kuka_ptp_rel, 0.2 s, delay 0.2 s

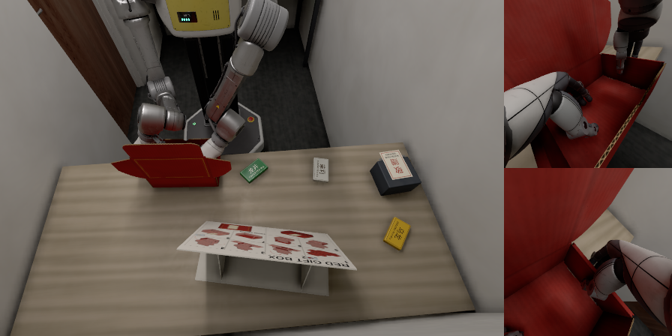R joints 21 -3 -12 101 -28 -115 79, 570 -221 42, 1 18 -98, 29 -94 -17, 6, tips 18 43 131, 25 68 134, 6 62 132, -11 68 131. L joints 102 16 -136 102 154 33 4, 566 -68 23, -15 -42 -90, -84 53 -10, 48, tips 13 -19 134, 25 -83 135, 6 -84 135, -11 -86 131. Torso joints 731. Base. Camera 1085 110 899, -48 4 -88, 9 100 -1

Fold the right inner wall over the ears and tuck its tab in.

R: GRIP(0.0)
R: SET_index({index_x 0.0, index_y -1.0, index_z -0.2})
R: SET_middle({middle_x 0.0, middle_y -0.9, middle_z -0.2})
R: SET_ring({ring_x 0.0, ring_y -1.4, ring_z 0.0})
L: GRIP(54.2)
L: SET_ring({ring_x -1.0, ring_y 0.6, ring_z 0.2})
